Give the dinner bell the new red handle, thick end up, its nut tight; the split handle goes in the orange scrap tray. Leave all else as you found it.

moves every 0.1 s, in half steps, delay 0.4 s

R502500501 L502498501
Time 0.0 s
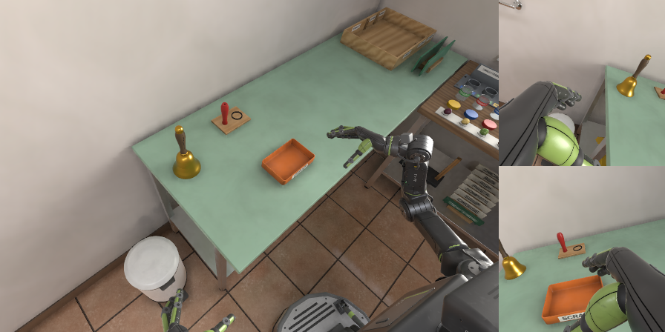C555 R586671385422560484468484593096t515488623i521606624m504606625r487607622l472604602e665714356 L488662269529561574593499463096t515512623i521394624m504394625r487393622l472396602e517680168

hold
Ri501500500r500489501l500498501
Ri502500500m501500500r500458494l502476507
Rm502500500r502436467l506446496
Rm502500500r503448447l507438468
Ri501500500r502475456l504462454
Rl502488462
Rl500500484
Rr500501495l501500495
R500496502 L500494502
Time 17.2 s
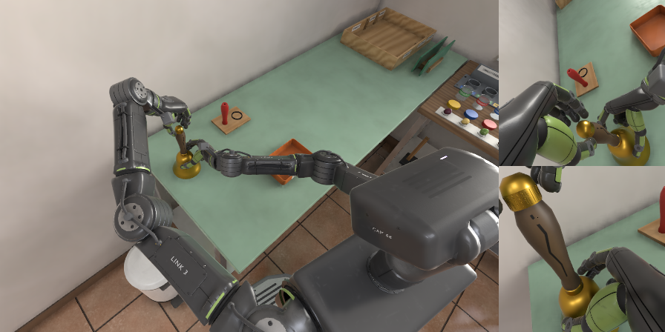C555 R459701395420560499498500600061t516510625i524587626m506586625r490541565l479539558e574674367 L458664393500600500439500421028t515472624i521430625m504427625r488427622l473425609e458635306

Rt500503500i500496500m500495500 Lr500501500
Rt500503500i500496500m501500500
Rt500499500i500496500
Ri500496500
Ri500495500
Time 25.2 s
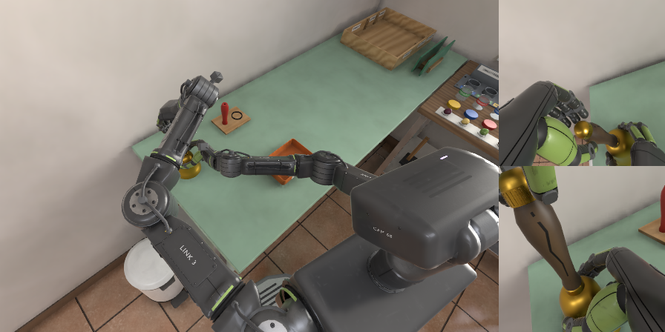C555 R459702395420560499499500600056t515510624i524578625m506583625r490542556l478541551e574674367 L459664394500600499584500446034t515478624i521429625m504429625r488429622l473427609e462630309

L501498498500596500500
L500494500502594500500
L501502498500590500500
L501498498502576501500
L502498500500556502500
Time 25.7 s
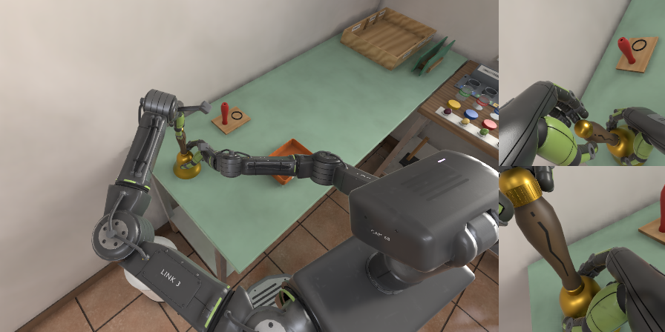C555 R459702395420560499499500600056t515510624i524578625m506583625r490542556l478541551e574674367 L459664393500600500502500400034t515478624i521429625m504429625r488429622l473427609e450635296

L501498498500528500500
L503496497500508500500
hold
hold
Lr500503500l500503500
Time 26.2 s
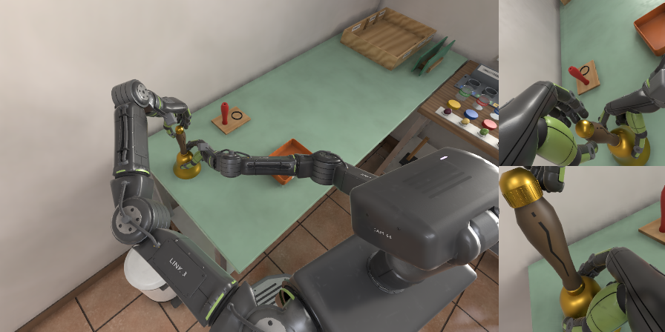C555 R459702395420560499499500600056t515510624i524578625m507583625r490542556l478541551e574674367 L458664393500600500440500420034t515478624i521429625m504429625r488429622l473427609e457636305

L504496499500502502500t500495500i500503500m500501500r500506500l500506500
Lt500496500i500505500m500505500r500505500l500504500
L503498497500500500500t500496500i500505500r500505500l500505500
Rt503521498i499489498r500501500 L503498497500498500500t500497500i500505500m500505500r500505500l500505500
L502498500500494500500t500497500i500505500m500505500r500505500l500505500
L502498500500476500500t500497500i500500499m500505500r500505500l500505500
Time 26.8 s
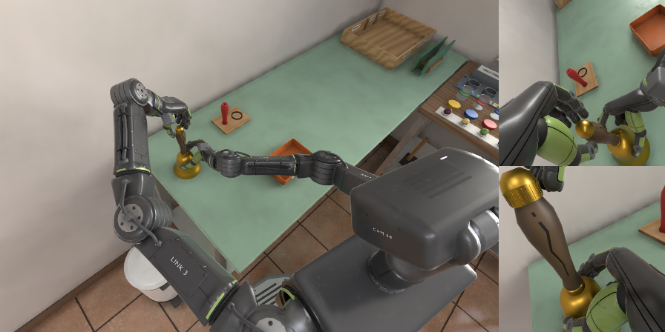C555 R459702395420560499499500600056t515510624i524578625m507583625r490542556l478541551e574674367 L458664393500600500438500421033t515477624i521430625m504429625r488432622l473429609e457635306

L503498497500454500500t500496500i500499500m500505500r500505500l500505500
L503496497500430500500t500496500m500501500r500505500l500505500
L504496499500416500500t500499500m500502499r500501500l500502500
L506498501501408498500t501494499i500505499m500504498l500499500
L508496500501406498500t501488496i499508497m500506497
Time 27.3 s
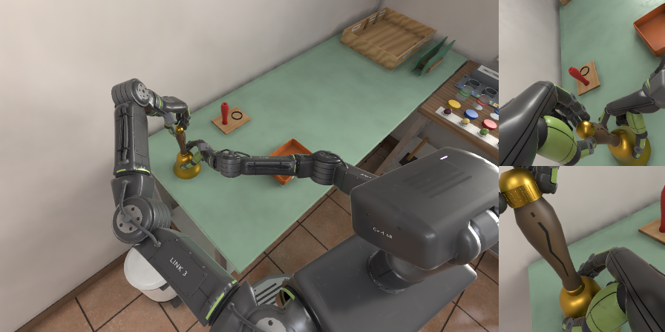C555 R459702395420560499498500600056t515509624i524577625m507582625r490543556l478541551e574674367 L458664393500600500444500417021t515472624i521436626m504437626r488439622l472437609e456636304

L507496502500404498500t502484494i499509497m500506497r500499500l500499500
L507496502500398498500t502485495
L507496502500390500500t502484495i500508498m501507498r500501500l500501500
L505496505500386500500
L505496505500394500500l500501500e573478575
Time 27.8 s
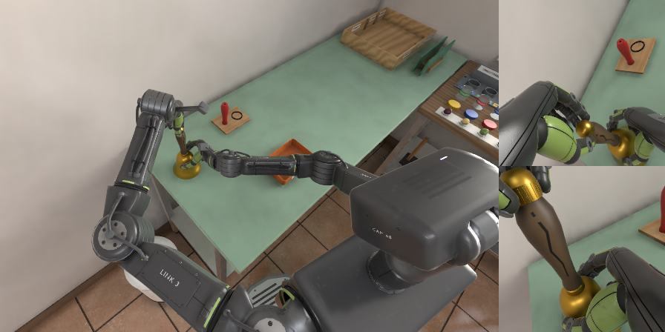C555 R459702395420560499499500600055t515509624i524577625m507582625r490543556l478541551e574674367 L458664393500600500517500401018t515469624i521435625m504437626r488442622l472440609e450635296

L505496503500414500500
L504496499500440500500t502490498i499505499m500505499
Lt501498500i500501500m500501500
L503498497498500499500t500502500i500499500m500499500r500498500l500498500
L503498497498526499500t500503500i500496500m500496500r500496500l500496500
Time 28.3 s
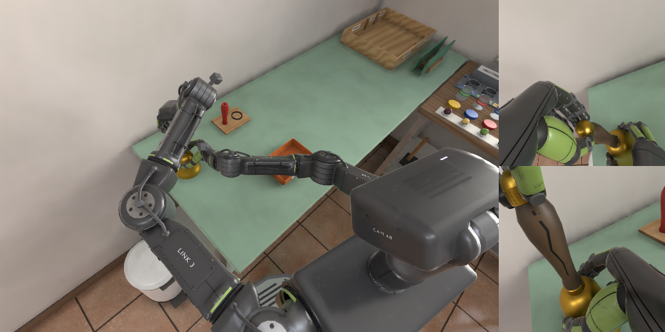C555 R459702395420560499499500600055t516510624i524578625m507582625r490543556l478541551e574674367 L459664394500600501591500459017t514469624i521436625m504438626r488443622l472440609e462630310

L503498497500552500500m500497499r500496500l500496500
L503500495500582500500i500498500
L503498495500602500500i500502500e435514433
L502496493500610500500t500501500i500502500m500499500r500498500l500498500
L501496494500610500500i500501500m500498500r500493500l500493500
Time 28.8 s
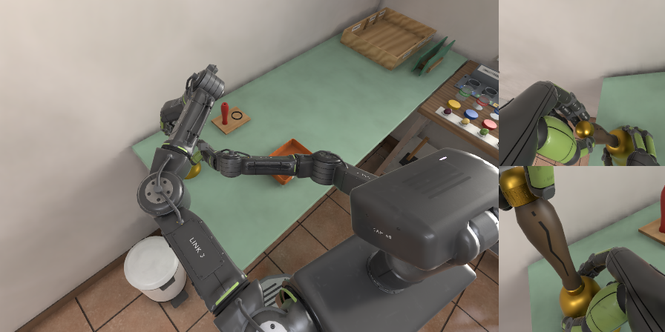C555 R459702395420560499498500600055t516510624i524578625m507582625r490543556l478541551e574674367 L459664394500600500597500476022t514471624i521434625m504435626r488441622l472439609e467629314

L501500496500604500500t501502500i500499500e475516463
Re498502499 L501498498502596500500
L500496498502594500500
Rt500521497m499490498 L498492500502594500500
L501506498500586500500t500495500i500505500m500505500r500506500l500505500
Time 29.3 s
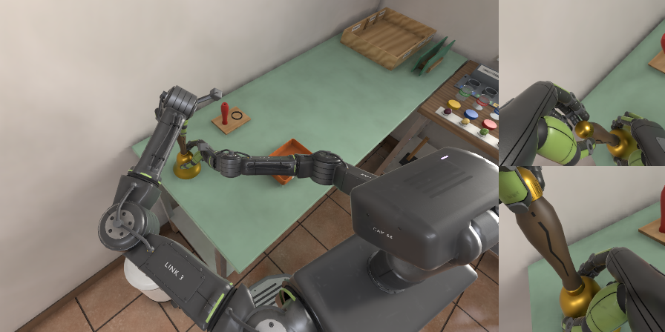C555 R459702395420560499499500600055t516510624i524578625m507582625r490543556l478541551e574673367 L459664393500600499542500409025t514473624i521434625m504433625r488437622l472434609e452633299

L503498497500572500500
L501498498500550502500i500505500m500505500r500506500l500505500
L501496498t500499500i500499500m500505500r500506500l500506500
L503496497500494500500t500495499i500504499m500501500r500504500
L503496497500470500500t501489497i499507498m500501499
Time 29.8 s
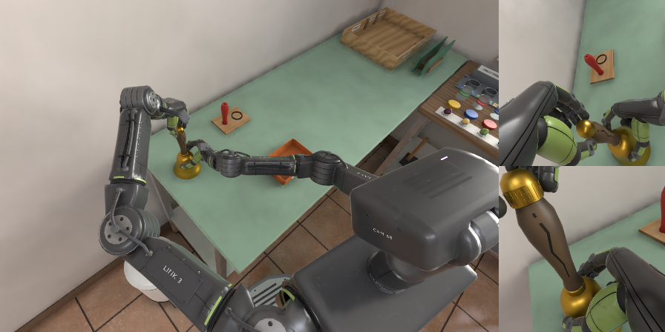C555 R459701395420560499498500600055t516510624i524577625m506582625r490543556l478541551e574674367 L458664393500600500459500409026t515473624i521433625m504433625r488433622l472430609e453636300

L501498498500446500500t501488497i499508498m500502498
L504496499500424500500
L504496501500410500500t502488497i500509498m501505499r500501500l501502500
L504496501502406500500t502487496i500510497m501505498
L504496501501406498500t502485495i499511497
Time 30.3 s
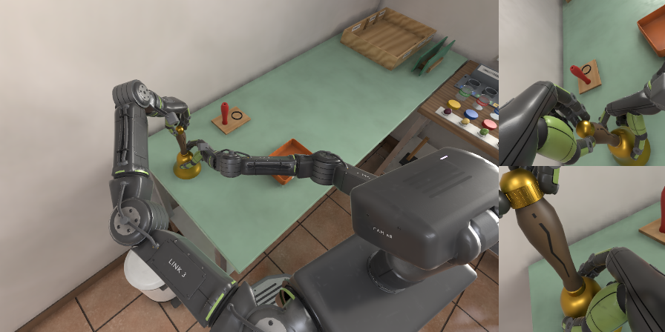C555 R458701395420560499499500600055t516510624i524577625m506582625r490543556l478541551e574674367 L458664393500600500448500415019t515470624i521435626m504436626r488441622l472439609e455635303

L505496503500402498500t502484495m500505498
L505498505500394498500
L505498505500388500500
L503498503500388500500
L503498503500402500500e570482568
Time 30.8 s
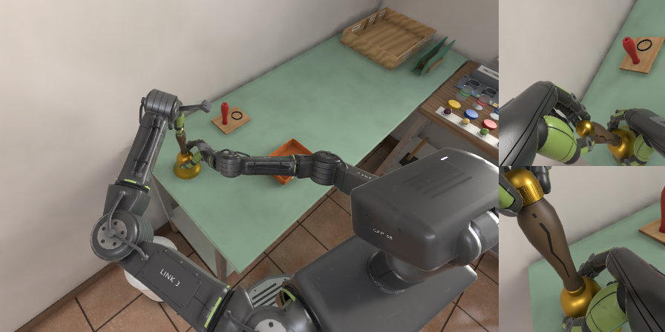C555 R459701395420560499499500600055t516510624i524577625m506582625r490543556l478541551e574674367 L459664393500600500524500403018t515469624i522436626m504437625r488442622l473441609e451634296

L502498501500424500500t503485495
Rt499521498 L504498499500452500500t501493498i500505499m500502499
Lt500501500i500499500m500499500
Lt500502500i500497500m500498500r500497500l500497500
L502498500t501504500i500496500m500496500r500495500l500495500
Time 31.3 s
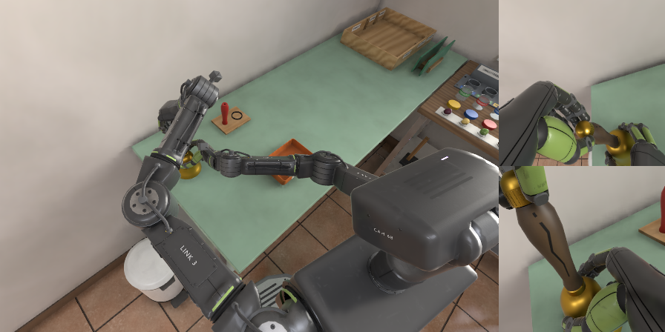C555 R459701395420560499499500600055t516510624i524577625m506582625r490543556l478541551e574674367 L459664394500600501594500465017t514469624i521436626m504437625r488442622l473441609e463629311

Li500496500
Li500498500
Lr500493500l500493500
L503498497500514500500
L503498497500536500500
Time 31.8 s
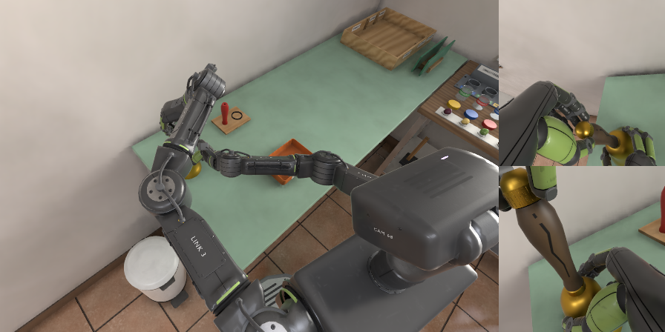C555 R459701395420560499499500600055t515510624i524577625m506582625r490543556l478541551e574673367 L459664394500600501599501485023t514472624i521434626m504435625r488440622l473438609e469628315

L501498496498564500500i500501500
L502498493498592500500e439512441
L502498493500608500500
L501496494502612500500
L501496496502608500500e462518452
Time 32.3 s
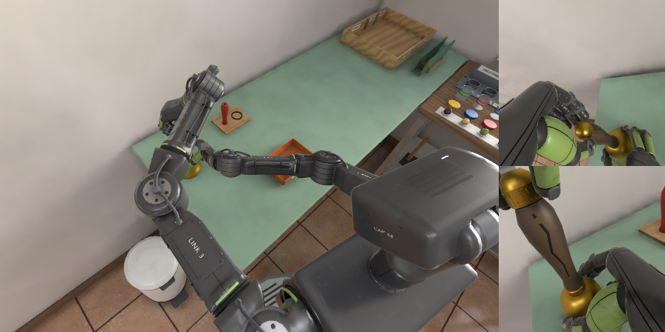C555 R459701395420560499498500600055t515510624i524577625m506582625r490543556l478541551e574674367 L459664394500600501596500473027t515474624i521432626m504432625r488432622l473430609e466628313

L501498496502602501500
L501496498502598501500
L500502498500596500500
L500498498500592500500t500496500i500506500m500505500r500506500l500505500
L501498498500580500500
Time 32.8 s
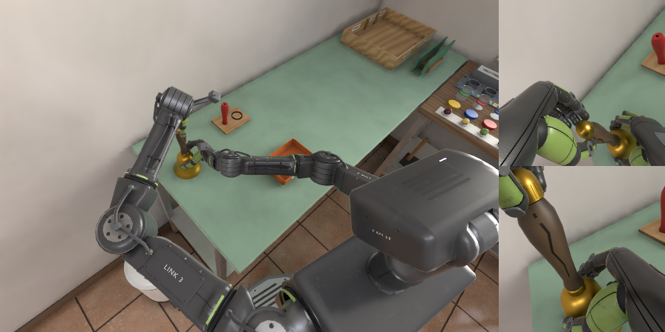C555 R459701395420560499499500600055t515510624i524577625m506582625r490543556l478541551e574674367 L459664393500600499535499406027t515474624i521432626m504432625r488431622l473430609e451633298

L503498497500564502500t500496500i500502499m500505500r500506500l500505500
L503498497500536502500t500496500i500500499m501500500r500506500l500505500
L501498498500510500500t501498500i500506499m501501500r500506500l500506500
L503498497500482500500t501493498i500510498m501503499
L503498497500456500500t501488496i500512497m500506498
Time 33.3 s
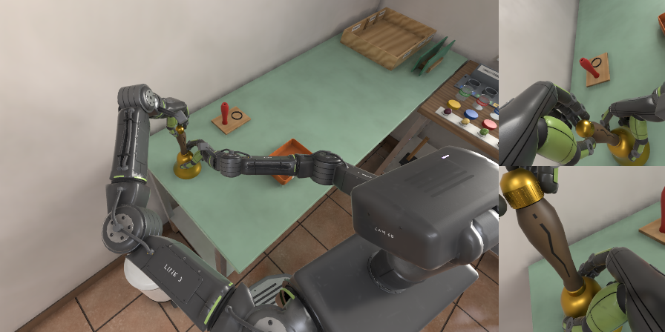C555 R459701395420560499498500600055t515510624i524577625m506582625r490543556l478541551e574673367 L459664393500600500453500412022t515471624i521434626m504435626r488436622l473433609e454636302

L503498497500432500500i499509498m500505498
L504498499500416500500t502488496i499509497e473490463
L504498499500408500500t503487496i499510497m500506497
L504498501502406500500t503486496i499511497e497490495
L504498501502404500500
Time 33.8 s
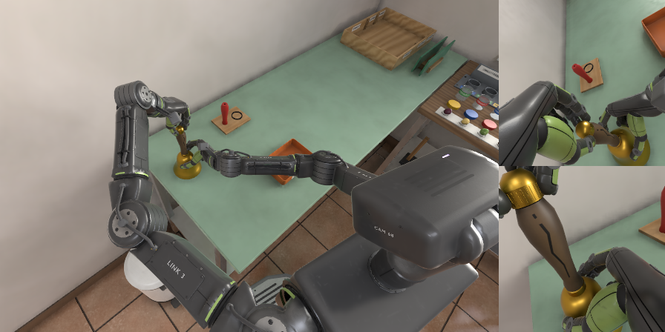C555 R459701395420560499498500600055t515510624i524577625m506582625r490543556l478541551e574673367 L459664393500600500452500412018t515469624i522437626m504436626r488443622l473440609e454636302

L505496503500398498500
L503496503500390498500
L503498503500388500500
L503498503500392500500e571478575
L504498501498412500500
